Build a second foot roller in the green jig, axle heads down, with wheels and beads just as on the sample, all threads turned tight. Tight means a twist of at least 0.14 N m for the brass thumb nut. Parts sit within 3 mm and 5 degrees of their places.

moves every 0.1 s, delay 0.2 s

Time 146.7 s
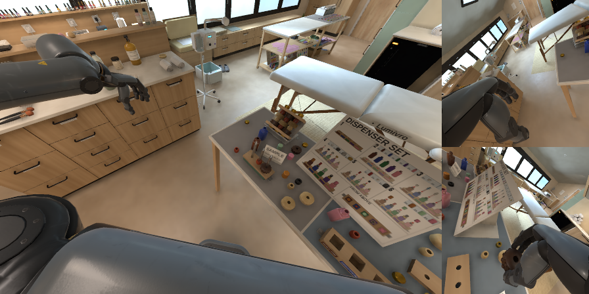C552 R691611240500600500515500599047t516514624i526577625m506577624r485571621e609588195 L425582366500600501473501404062t516493624i527414625m506414624r484414621e379523261

R467484526500490501500
R461489530500488501500
R458492533500487500500
R456494534500486501500
R456494534500486501500
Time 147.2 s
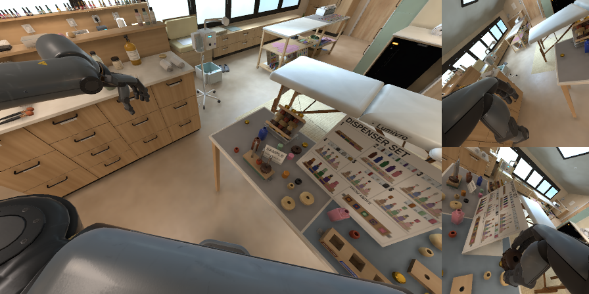C552 R675603253500600500498500600047t516514624i526577625m506577624r485571621e606592195 L425582366500600501473501404062t516493624i527414625m506414624r484414621e379523261

R456494534501486501500e499502501
R457493534501486501500e503493495
R456493534500486501500e506492498
R456494534500486501500e506496506
R456494535501486501500
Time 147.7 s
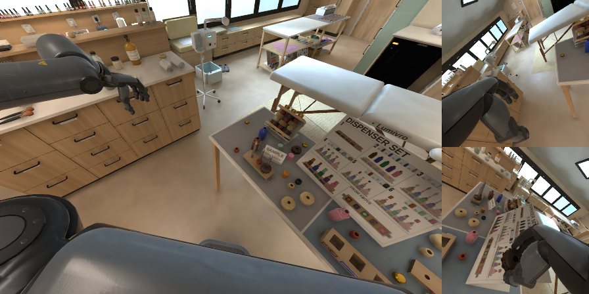C552 R649599274500600500469500595047t516514624i526577625m506577624r485571621e607591195 L425582366500600501473501404062t516493624i527414625m506414624r484414621e379523261

R456495535501487500500
R456496535501487500500
R457497534501486501500
R456498533500486501500
R457499533500487500500
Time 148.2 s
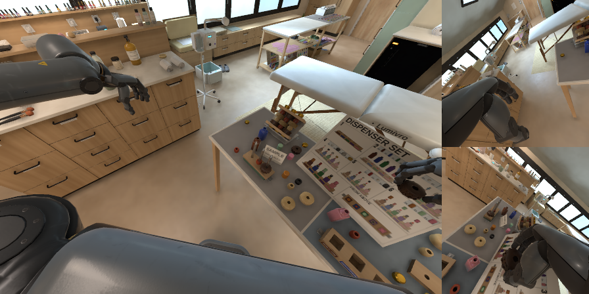C552 R625596293500600500446500584047t516514624i526577625m506577624r485571621e611590203 L425583366500600501473501404062t516493624i527414625m506414624r484414621e379523261

R457501534501486500500
R457503534501486501500
R456504534501487501500
R457505534501487500500t502514498
R457506534501487500500
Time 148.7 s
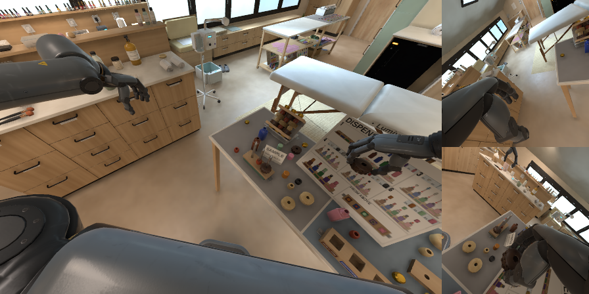C552 R604597310500600500428500569047t516514624i526577625m506577624r485571621e617587219 L425583366500600501473501404062t516493624i527414625m506414624r484414621e379523261

R457507534501487501500
R456508534501486501500
R457508534501486500500
R457507534501487500500
R456507534501487501500
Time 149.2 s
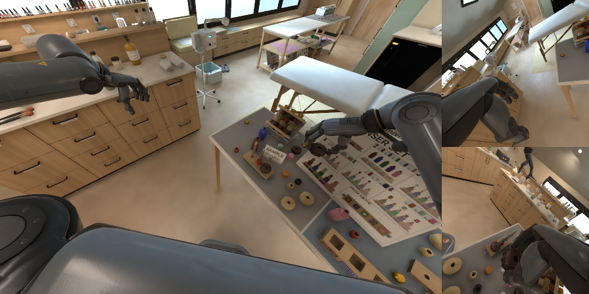C552 R578602331500600499411500546046t517514623i526577625m506577624r485571621e617586243 L425583366500600501473501404062t516493624i527414625m506414624r484414621e379523261

R456508534501487501500
R456508535501487500500
R456507535501486500500
R456507534501486500500
R459509532501488500500
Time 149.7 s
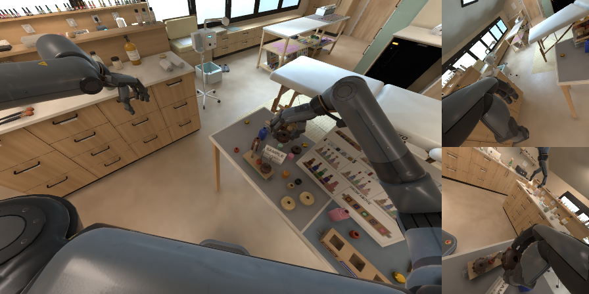C552 R556606348500600499403500524046t517514623i526577625m506577624r485571621e605585269 L425583366500600501473501404062t516493624i527414625m506414624r484414621e379523261

R472515522502492500500
R486519510502496501500
R496513503501498501500
hold
hold
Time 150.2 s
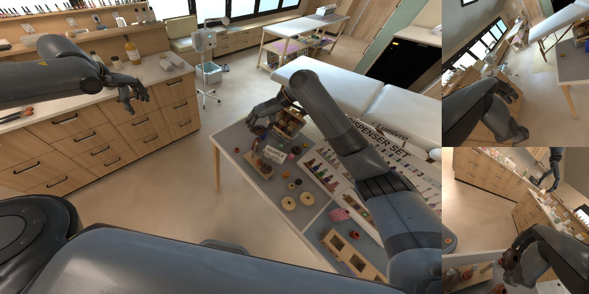C552 R542613360499600499400499508046t517514623i526577625m506577624r485571621e595585280 L425583366500600501473501404062t516493624i527414625m506414624r484414621e380523261

hold
hold
hold
R500500500
hold
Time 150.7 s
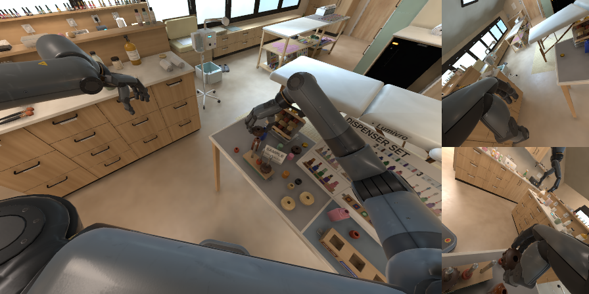C552 R541613360499600500400499508046t517514623i526577625m506577624r485571621e594585281 L425583366500600501473501404062t516493624i527414625m506414624r484414621e379523261

hold
hold
R500502498
R500505495
R500510490
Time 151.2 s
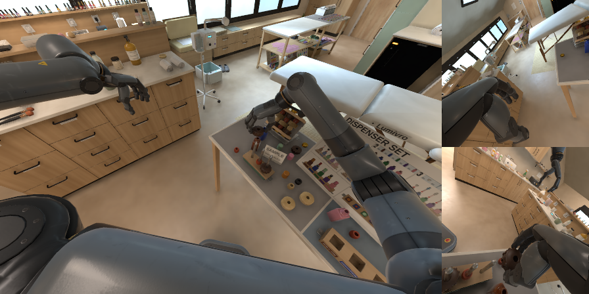C552 R541614360499600500400499508046t517514623i526577625m506577624r485571621e594585280 L425583366500600501473501404062t516493624i527414625m506414624r484414621e379523261

R501514486
R501514488499500500500
R500512492
R500511496
R500510499
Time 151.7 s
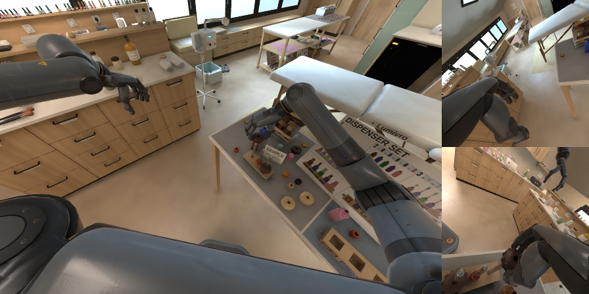C552 R541620354499600499400499508046t517514623i526577625m506577624r485571621e596589276 L425583366500600501473501404062t516493624i527414625m506414624r484414621e379523261

R500509500
R500510500
R500515500
R500521500
R501527500
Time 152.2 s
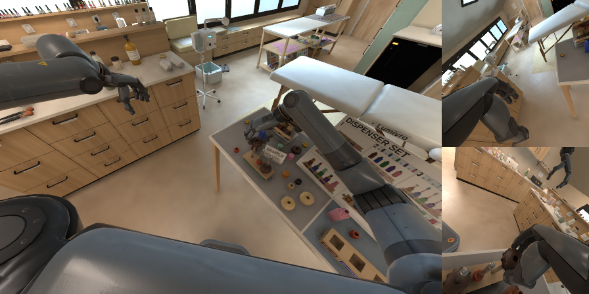C552 R541627354499600499400499508046t517514623i526577625m506577624r485571621e595591274 L425583366500600501473501404062t516493624i527414625m506414624r484414621e379523261

R501530500
R500531499
R500530499
R500523500
R500514500
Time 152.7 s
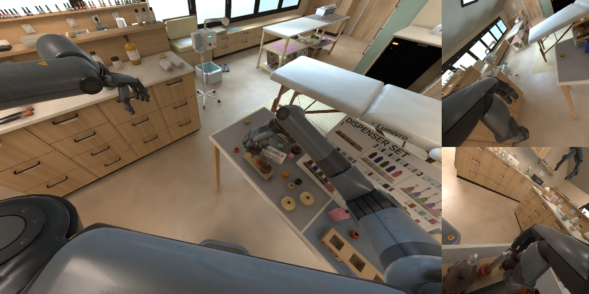C552 R542644354499600499400499508046t517514623i526577625m506577624r485571621e593596272 L425583366500600501473501404062t516493624i527414625m506414624r484414621e379523261

R500506499
hold
hold
hold
Rt500507500i500496500m500498500
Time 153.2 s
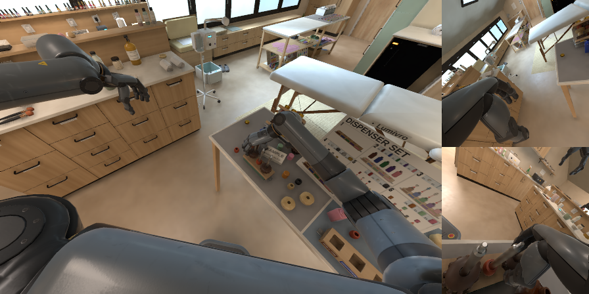C552 R541647354499600499400499508046t517514623i526577625m506577624r485571621e592597272 L425583366500600501473501404062t516493624i527414625m506414624r484414621e379523261

Rt500499500i500499500m500499500
Ri500501500m500501500r500501500
Rt500499500i500502500m500502500r500502500
Rt500499500i500502500m500503500r500503500
Rt500498500i500503500m500503500r500504500
Rt501494500i501507500m500506500r499511500
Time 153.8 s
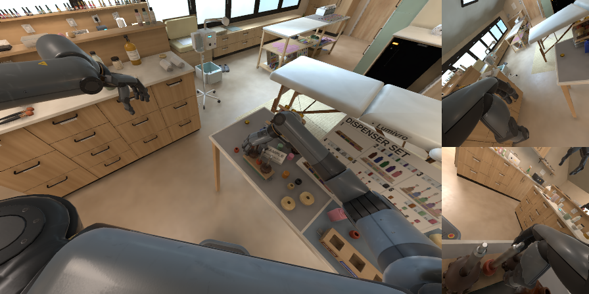C552 R541647354499600499400500508051t516512624i526579625m506579625r485572621e592597272 L425583366500600501473501404062t516493624i527414625m506414624r484414621e379523261

Rt501496500r499513500
hold
hold
R500496500
R500490500
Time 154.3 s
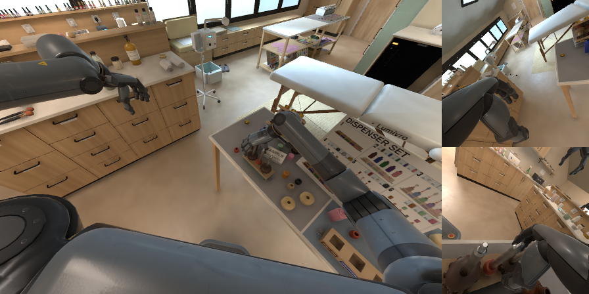C552 R541647354499600499400500508061t517508624i527586625m506585625r484586621e592597272 L425583366500600501473501404062t516493624i527414625m506414624r484414621e379523261

R500479500
R500466500
R500457500
R500454500
R506455498500502500500t500507500i500496500m500495500r500495500
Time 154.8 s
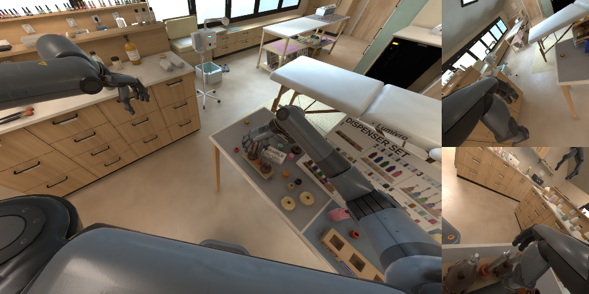C552 R541635354499600499400499508062t517508624i527586625m506586625r484586621e595593273 L425583366500600501473501404062t516493624i527414625m506414624r484414621e379523261

R516462493500506500500i499491500
R527469488499511500500i500496500m500495500
R539476483499516500500t500504500i500496500m500495500r500495500
R545480481500518500500t500502500m500499500r500495500
R546480480500518500500t500506499i500496499m500498499
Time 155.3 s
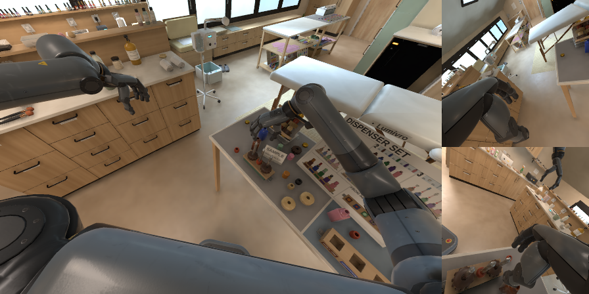C552 R550614350500600499402500520050t517514624i527580625m506581625r484582621e605589267 L425583366500600501473501404062t516493624i527414625m506414624r484414621e379523261

R545480480499518500500t500499500i500499500m500499500
R545480480499518500500t500504500i500497500m500497500
R545480480499518500500t500499500i500499500m500499500
R545480480500518500500i500499500
R545481480500518500500i500501500
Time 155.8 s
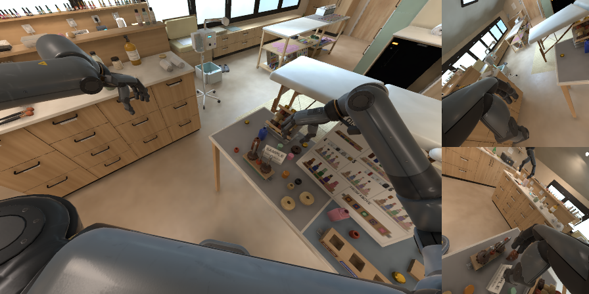C552 R575602339499600500415500553043t517517623i526577625m506577624r485577621e616585246 L425583366500600501473501404062t516493624i527414625m506414624r484414621e379523261

R546481480499518500500i500501500
R545480481499518500500
R545480481499519500500
R544481480499518500500
R544482479499518499500
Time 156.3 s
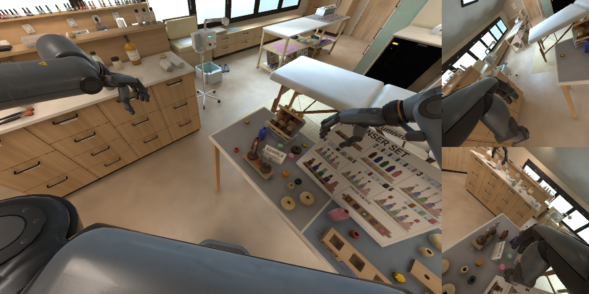C552 R603590326499600500442499581044t517517623i526577625m506577624r485577621e621581229 L425583366500600501473501404062t516493624i527414625m506414624r484414621e379523261

R543484478499518499500
R542486477500518500500
R539488476500518500500
R538490475499519499500
R536492473499519500500
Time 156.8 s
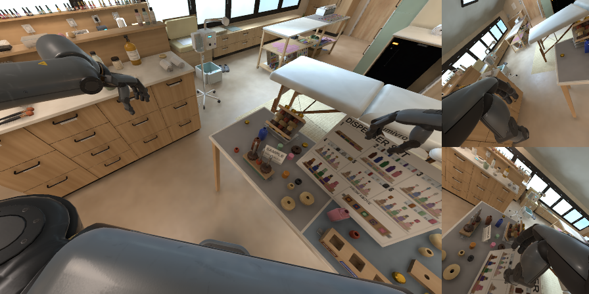C552 R625581313499600501473499596044t517517623i526577625m506577624r485577621e620580217 L425583366500600501473501404062t516493624i527414625m506414624r484414621e379523261

R534495472499518500500
R533497471499518499500
R532498470499518500500
R530499469500518500500
R529501469500518500500
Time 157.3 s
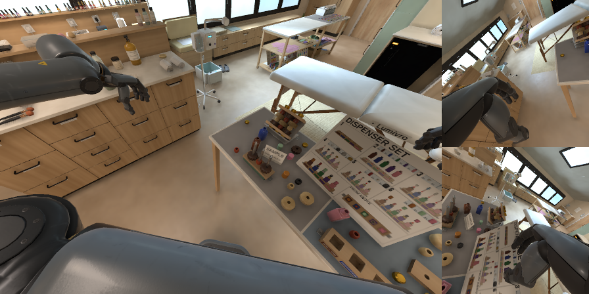C552 R642578299499600500505500600044t517517623i526577625m506577624r485577621e617583207 L425583366500600501473501404062t516493624i527414625m506414624r484414621e379523261

R529502468499519500500
R528501468499519500500
R528501468499518499500
R529501468499518499500
R529501469499518500500
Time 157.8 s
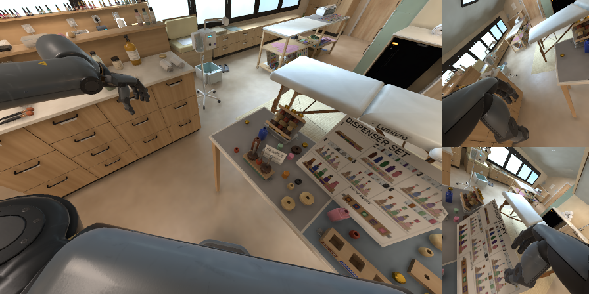C552 R660578279499600501542500591044t517517623i526577625m506577624r485577621e612586199 L425583366500600501473501404062t516493624i527414625m506414624r484414621e379523261

R529501468499518500500
R528501469500518500500
R527502469500518499500
R525505472499516499500
R522509475499514500500
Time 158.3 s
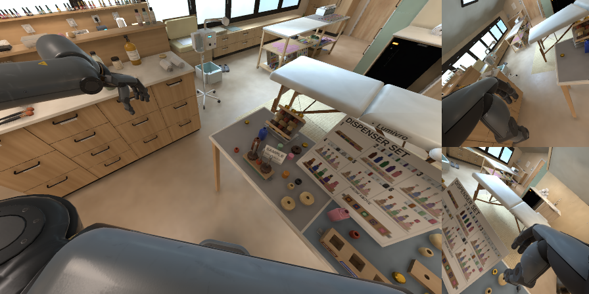C552 R674579263499600501568500573044t517517623i526577625m506577624r485577621e609587194 L425583366500600501473501404062t516493624i527414625m506414624r484414621e379523261

R518514480500512500500
R515519484500510499500
R511525488499507499500
R506530493499504500500
R503535496500502500500
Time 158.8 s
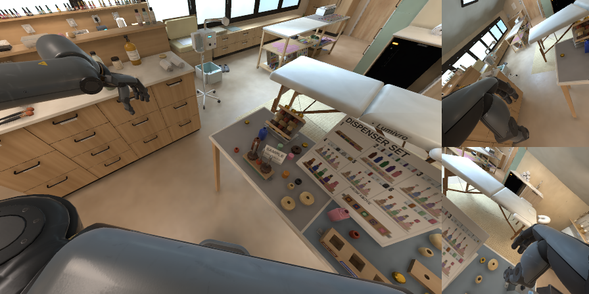C552 R684586251500600500584500555044t517517623i526577625m506577624r485577621e606590192 L425583366500600501473501404062t516493624i527414625m506414624r484414621e379523261

R501538498
R500539499
R499539500
R499539500
R500539500
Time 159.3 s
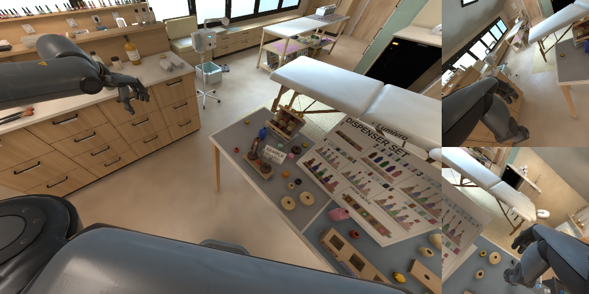C552 R685609249500600500585500553044t517517623i526577625m506577624r485577621e598597190 L425583366500600501473501404062t516493624i527414625m506414624r484414621e379523261

R500539500
R500539500
R499539500
R499540500
R500538500
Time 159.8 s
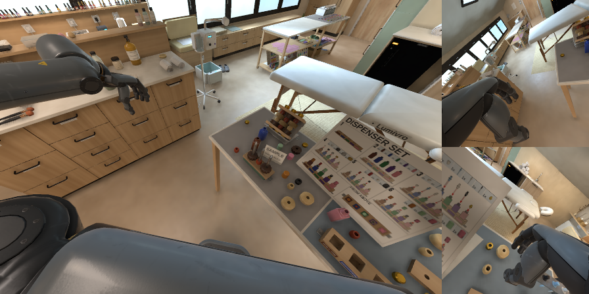C552 R685628249500600500585500553044t517517623i526577625m506577624r485577621e591603191 L425583366500600501473501404062t516493624i527414625m506414624r484414621e379523261

R500537500
R499531500
R500520500
R500511500
hold
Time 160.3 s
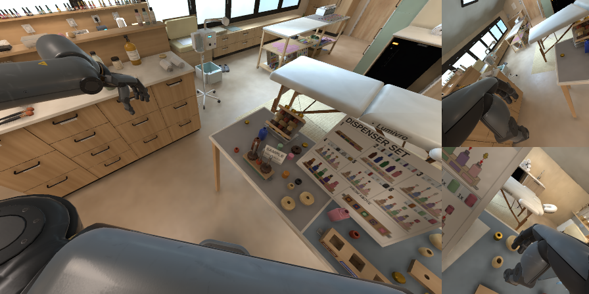C552 R685648249500600500585501553044t517517623i526577625m506577624r485577621e587607193 L425583366500600501473501404062t516493624i527414625m506414624r484414621e379523261

hold
hold
hold
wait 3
R499503503
R498507506
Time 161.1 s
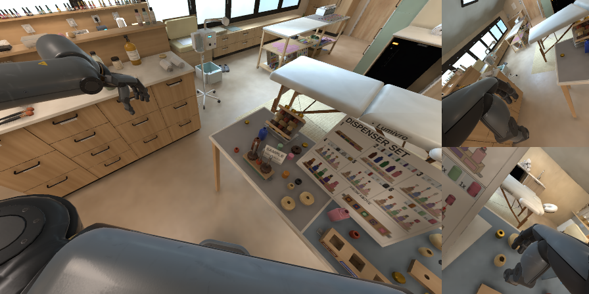C552 R685649249500600500585500553044t517517623i526577625m506577624r485577621e587608193 L425583366500600501473501404062t516493624i527414625m506414624r484414621e379523261

R497513509
R497516510
R499517506
R499517502
R499513500
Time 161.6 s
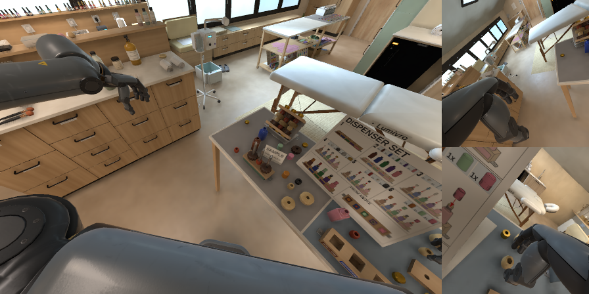C552 R684657253500600500585500553044t517517623i526577625m506577624r485577621e586610196 L425583366500600501473501404062t516493624i527414625m506414624r484414621e379523261

R500507500
hold
R500501500
Rt500502500i500497500m500498500r500497500
Rt500508500i499492500m500492500r501491500
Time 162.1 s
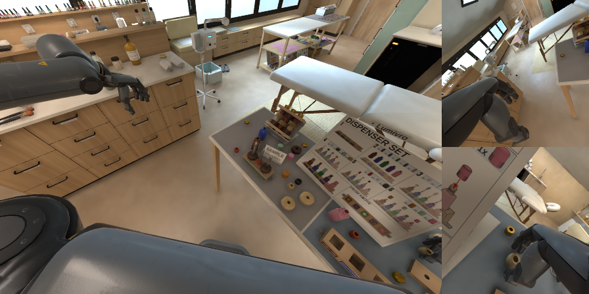C552 R684660253500600500585500553043t517517623i526577625m506577624r485577621e585610197 L425583366500600501473501404062t516493624i527414625m506414624r484414621e379523261

Rt500512500i499488500m500489500r501488500
Ri499488500m500489500r501487500
Rt500509500m500489500r501494500
Rt500501500i500497500m500496500r500495500
Rm500501499
Rt500506498i500497499m500501499
